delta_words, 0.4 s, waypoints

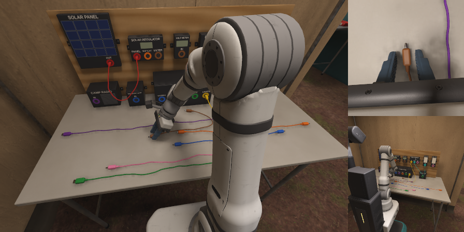R -91 527 428, -48 87 -13, -25 1 97, 30. Base. Head -8 44. Camera 550, 0 70 72, 100 0 0

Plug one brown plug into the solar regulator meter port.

R left 1 down 9 tipaway 0 B500500500
